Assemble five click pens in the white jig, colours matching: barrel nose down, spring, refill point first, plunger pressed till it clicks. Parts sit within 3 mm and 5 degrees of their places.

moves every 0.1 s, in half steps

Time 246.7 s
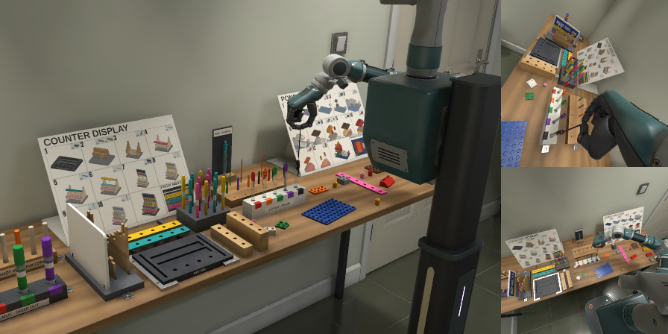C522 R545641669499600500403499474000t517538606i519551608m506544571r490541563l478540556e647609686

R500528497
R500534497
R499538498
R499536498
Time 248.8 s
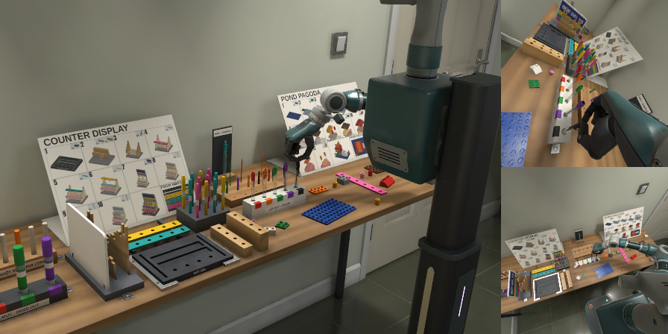C522 R544666668498600500403498474000t517538606i519551608m506544571r490541563l478540556e649619683

hold
hold
Rt500501500
Rt500501500i500499500
Rt500499500i500501500
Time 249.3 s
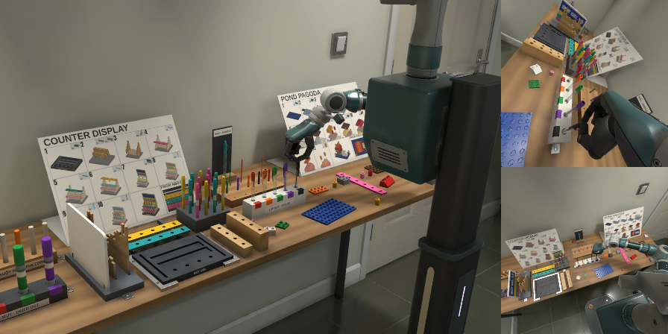C522 R544666668498600500403498474000t517538606i519551608m506543571r490541563l478540556e649619683

Rt500498500i500502500
Rt500496500i499505500
Rt500495500i499509500m500500502r500500502l500500501
Rt500497500l500500502
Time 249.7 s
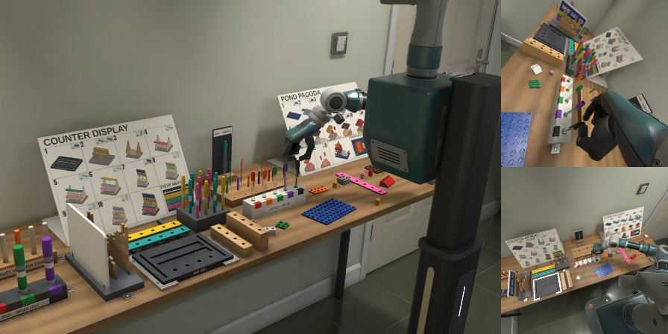C522 R544666668498600500403498474003t517533606i518558608m506543572r490541564l478540557e649619683

Rt500499500m500500502
R499490498m500500502r500499501
R496476501
R484470516r500499501l501499501
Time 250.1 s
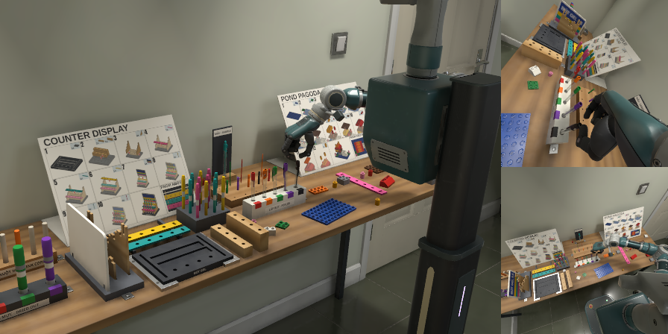C522 R544663669498600500403498474004t517533606i518561608m506543574r490540565l478540558e649618684

R466478539
R450490557502500499500
R442500568
R439508570502500499500
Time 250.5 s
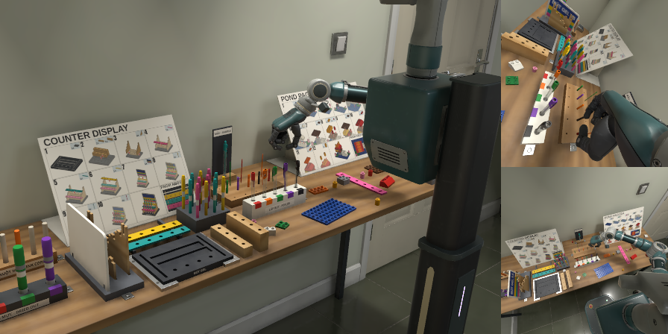C522 R533661682499600500404499474004t517533606i518561608m506543574r491540566l479539559e639618685

R440512571502500499500
R444516569503500498500
R446520565
R455522551
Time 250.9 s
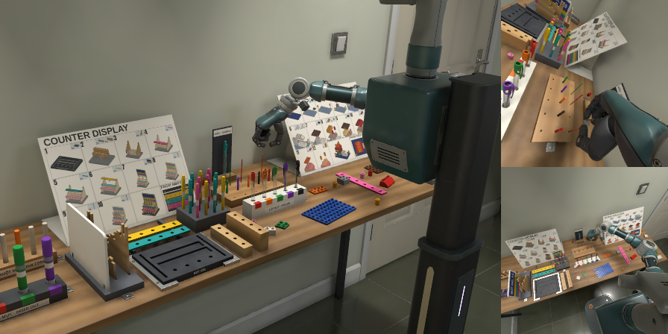C522 R520665698500600501404500473004t517533606i518561608m506543574r491540566l479539559e623619684

R473526531
R486520515
hold
hold
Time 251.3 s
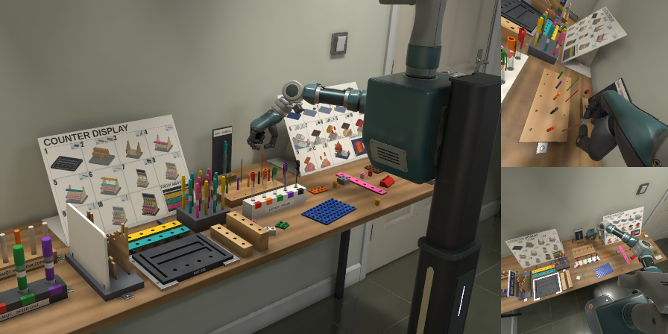C522 R517668701499600502404500474004t517533606i518561608m506543574r491540566l479539559e617620683

hold
R500500497
R500502497
R501510494
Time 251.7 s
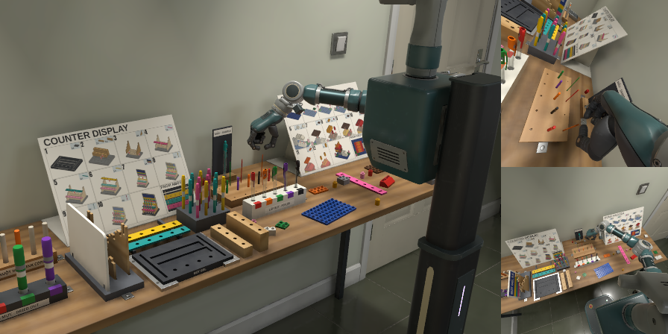C522 R517669701499600502404500474004t517533606i518561608m506543574r491540566l479539559e617620683

R501520492e502504499
R501522494
R500518497
R499512496
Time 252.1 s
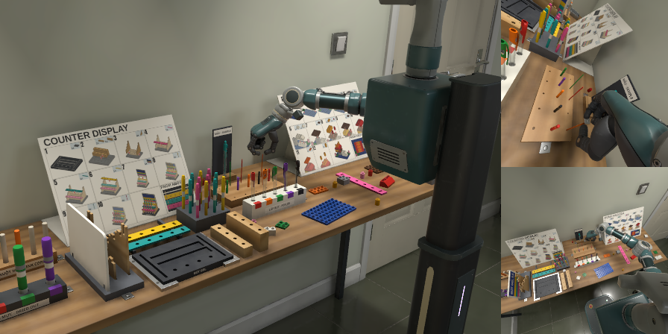C522 R518674701499600502404500474004t517533606i518561608m506543574r491540566l479539559e618621682

hold
R500498497
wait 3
Rt500505500i500495500
hold
Ri500495500
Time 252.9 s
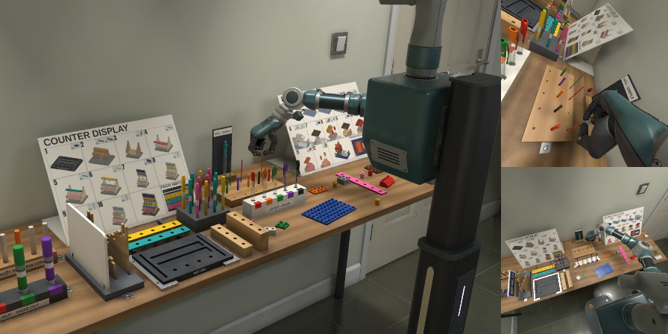C522 R517674701499600502404500474000t517537606i518557608m506543574r491540566l479539559e618622682

Ri501495500
Ri501495500
Rt500501500
Rt500503500
Rt501500500i500499499
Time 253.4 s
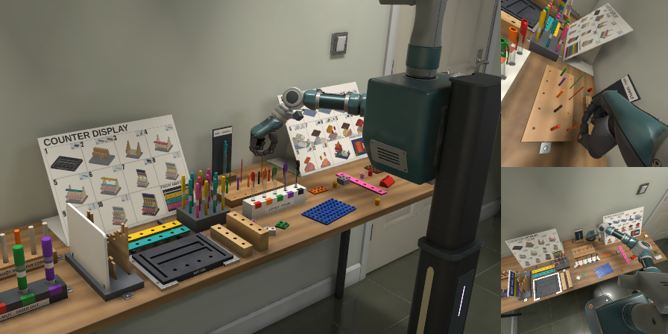C522 R517674701499600502404500474000t517539607i519552609m506543574r491540566l479539559e618622682

Rt501500499i500498498m500500499r500501498l500500499
Rm500500498l500500498
Rt500502499i500498499m500500497r500500498
Rr499500498
hold
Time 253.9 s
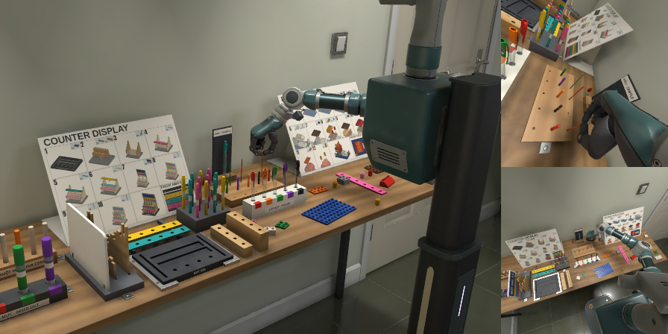C522 R517674701499600502404500474000t518538606i519552608m507543571r490540563l479539557e618622682

hold
R500488497
R500478497
R500470497
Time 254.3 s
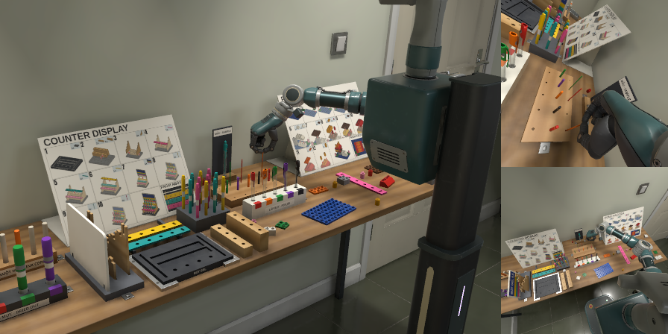C522 R518671701499600502404500474000t518538606i519552608m507543571r490540563l479539557e618621683

R499470496
R500464493
R500456486
R499442464
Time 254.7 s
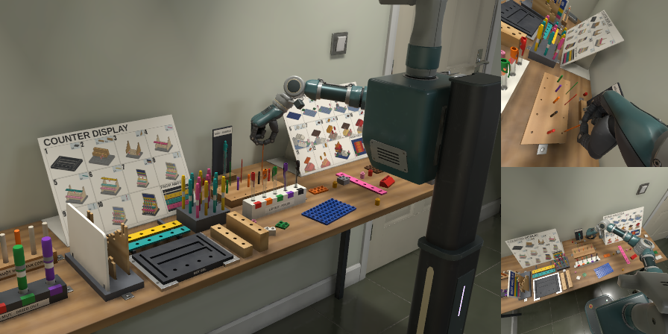C522 R518663699499600502403500474000t518538606i519552608m507543571r490540563l479539557e619618684

R501434438
R502434420e512472511
R501438411497500500500
R500442407
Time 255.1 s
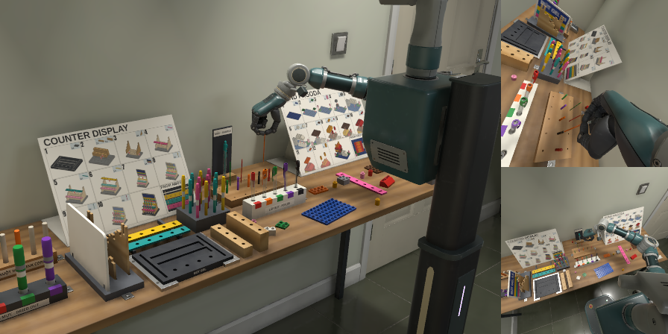C522 R518649681500600501403500474000t518538606i519552608m507543571r490540563l479539557e622613686

R501446404
R501448401497498500500
R501452401
R501456404
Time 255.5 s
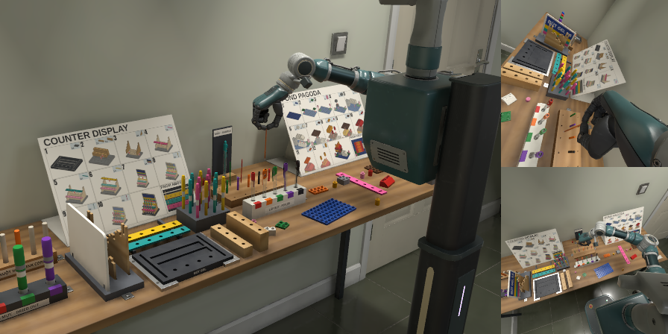C522 R519638661500600500404500473000t518538606i519552608m507543571r490540563l479539557e620609686

R500462407
R501476426499500498500
R500486448e484488499
R500494473
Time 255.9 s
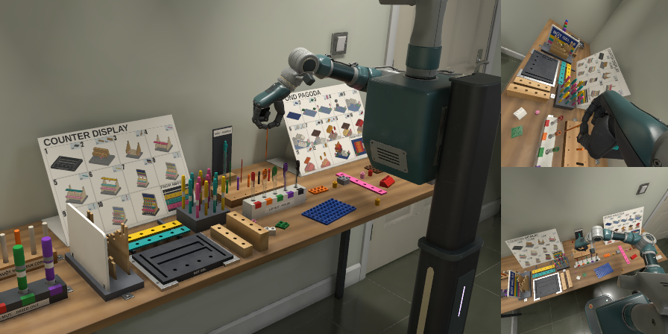C522 R519633647500600500404500473000t518538606i519552608m507543571r490540563l479539557e615606686

hold
hold
R502514499498500501500
R502528499
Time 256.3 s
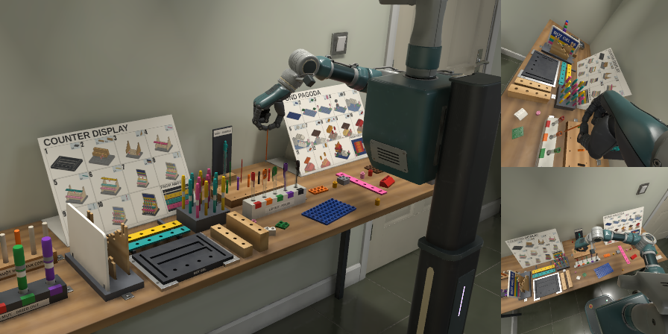C522 R519635647500600499404500473000t518538606i519552608m507543571r490540563l479539557e615606686

R502532499
R500528500
R500528500
R500528497
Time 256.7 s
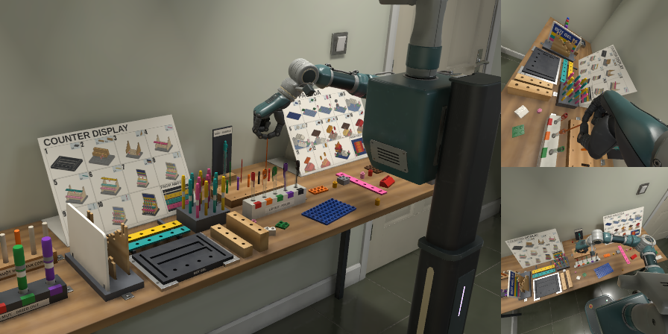C522 R519642648500600499404500473000t518538606i519552608m507543571r490540563l479539557e617610686

R500532497
R500536497
R499540498
R498540497
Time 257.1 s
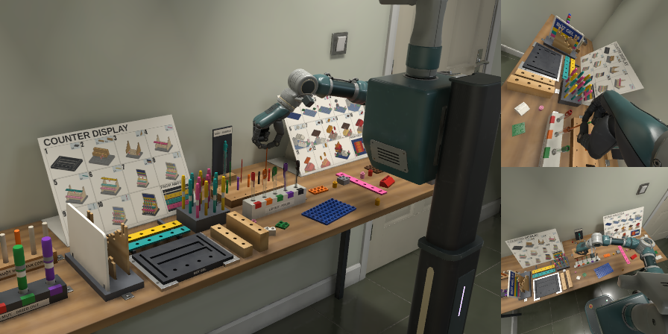C522 R519650648500600499404500473000t518538606i519552608m507543571r490540563l479539557e618614685

R498538497
R498538497
R498538497
R498534497
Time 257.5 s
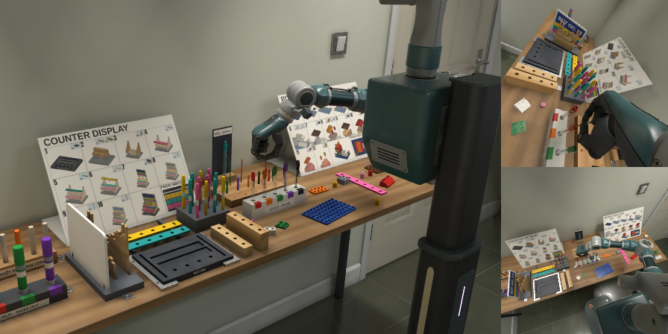C522 R519658648500600499404500473000t518538606i519552608m507543571r490540563l479539557e618619684

R499528496
R500522497
R500512497
hold
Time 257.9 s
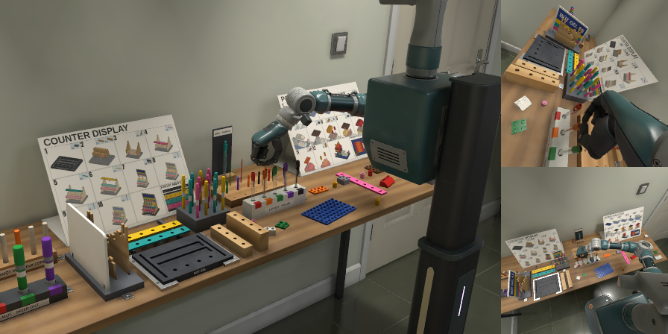C522 R519662647500600499404500473000t518538606i519552608m507543571r490540563l479539557e619621683

hold
R502502499
hold
R500504500
R499504498
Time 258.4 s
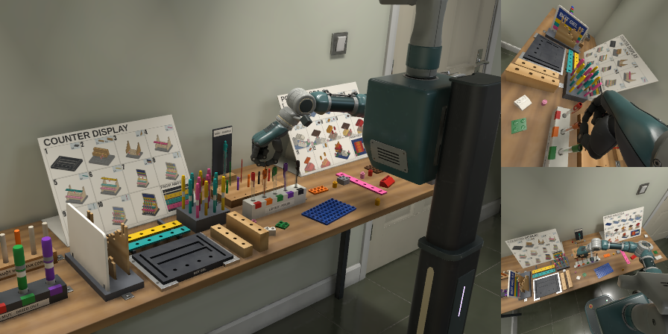C522 R519663648500600499404499473000t518538606i519552608m507543571r490540563l479539557e619621683

R500506497
R500504497
R500504497
R501506494
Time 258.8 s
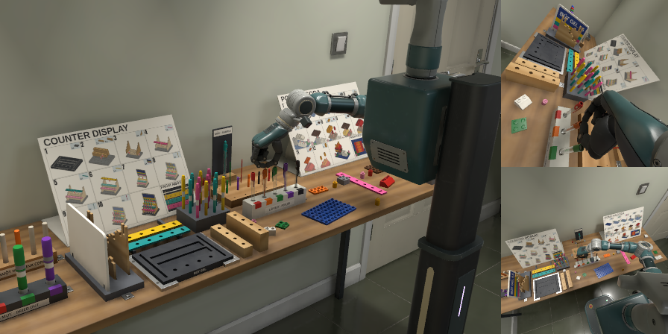C522 R519664648500600499404500473000t518538606i519552608m507543571r490540563l479539557e619622683

hold
hold
hold
hold
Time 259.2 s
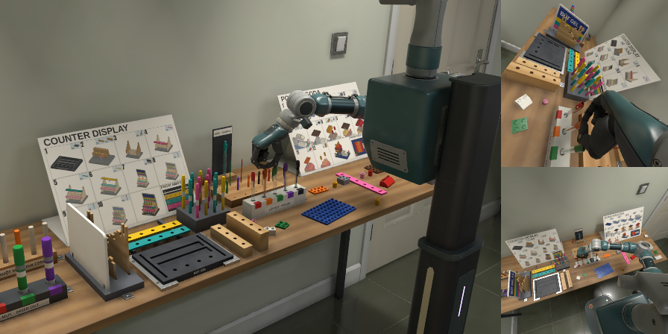C522 R519665647500600499404500473000t518538606i519552608m507543571r490540563l479539557e619622682

hold
hold
hold
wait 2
R500504497
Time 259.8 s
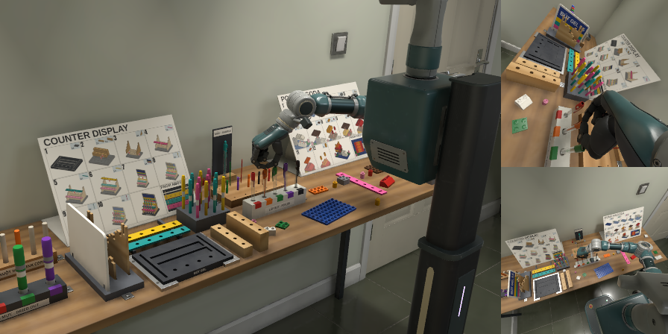C522 R519665647500600499404500473000t518538606i519552608m507543571r490540563l479539557e619622682

R500508497
hold
hold
R498500497
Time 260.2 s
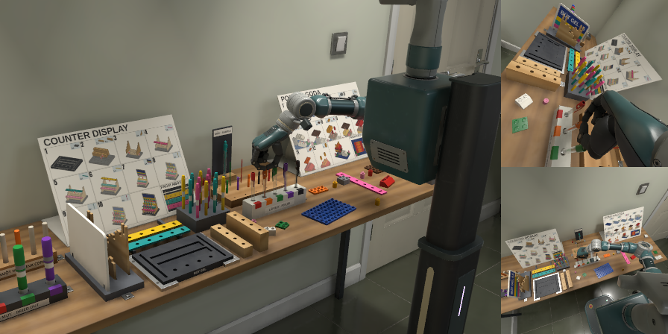C522 R519666647500600499404500473000t518538606i519552608m507543571r490540563l479539557e620623682

hold
hold
hold
hold
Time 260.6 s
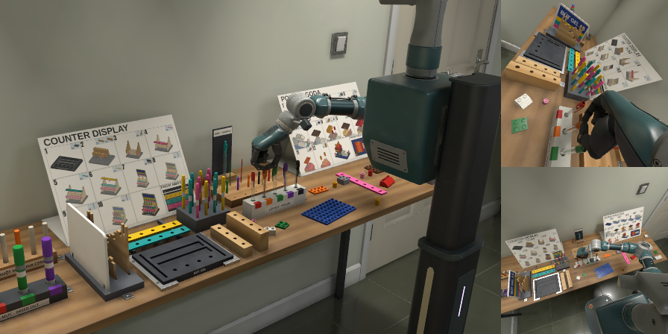C522 R519666647500600499404500473000t518538606i519552608m507543571r490540563l479539557e619623682

Rt499501499l500500499
Rt500501500i500499500l500500499
Rt500499500i500501500l500500501
Ri500502500l500500501
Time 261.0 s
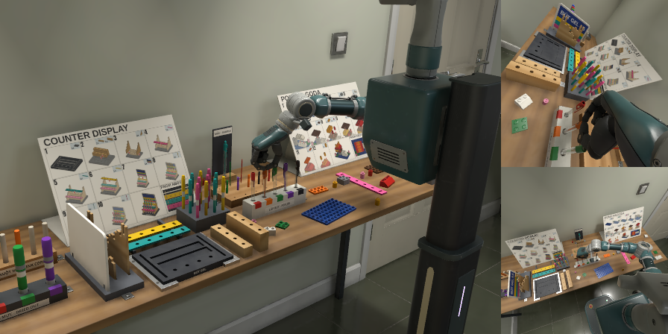C522 R519666647500600499404499473000t517538606i519552608m507543571r490540563l478539557e619623682

R500500497t500495500i499507500m500500501r500500501
Rt500495500i499508500m500500502r500500502l501500501
Rt500497500l501500502
Rm500500502r500500502
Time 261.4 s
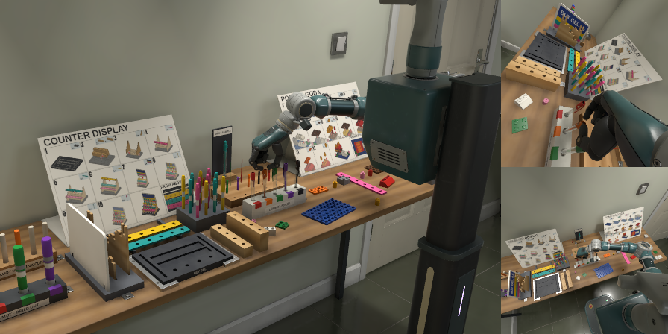C522 R519666647500600499404499473003t517533606i518560608m507543573r490540564l479539558e619623682

R500496497i500501500e500492503
R497482500t500499500
R493470507r500500501
R475474530
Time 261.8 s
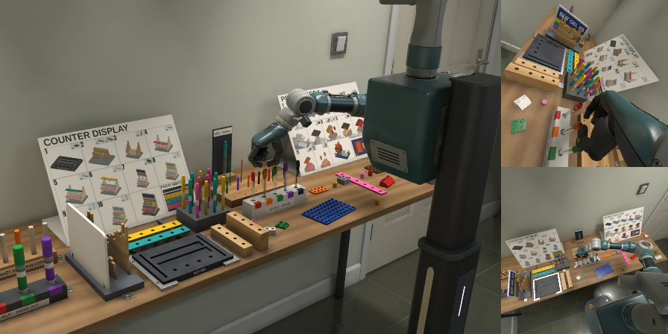C522 R518663648500600499404499473004t517533606i518561608m507543574r490540566l479539559e619621683

R456486553
R442496568499500498500
R437502574
R438510575
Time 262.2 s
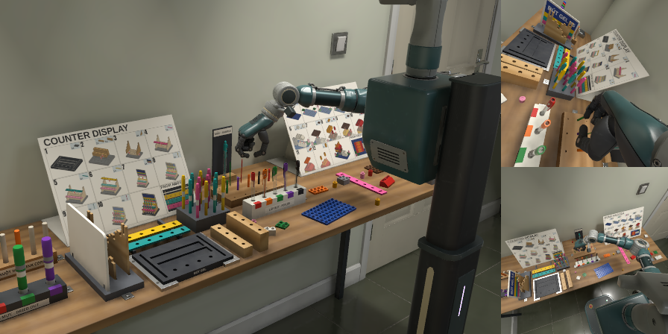C522 R507661662501600498404500473004t517533606i518561608m507543574r490540566l479539559e610618682

R440514574502502499500
R443518572
R449524563502500499500
R463528545
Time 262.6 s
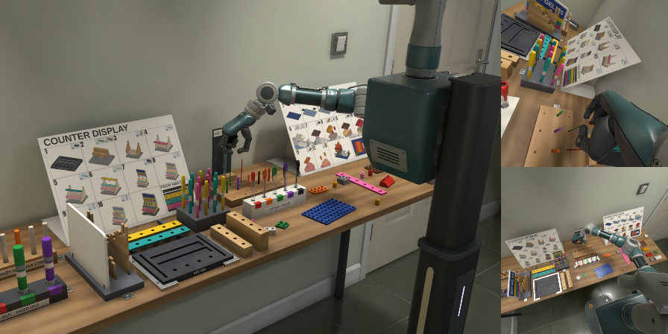C522 R494665679502600498404501474004t517533606i518561608m507543574r490540566l479539559e597618677

R477524526
R491514511
hold
hold
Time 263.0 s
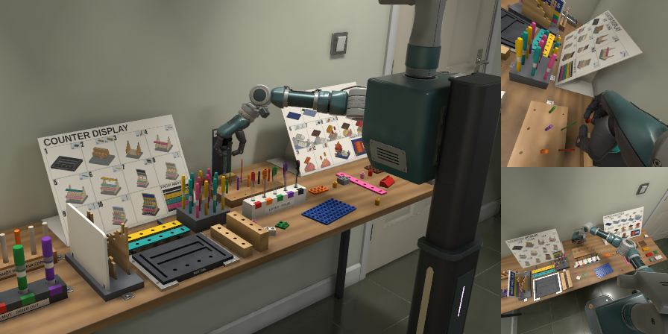C522 R491668683501600499404501473004t517533606i518561608m507543574r490540566l479539559e593618674

hold
R499506488503500498500
R500512483505500497500
R500514483e497498500
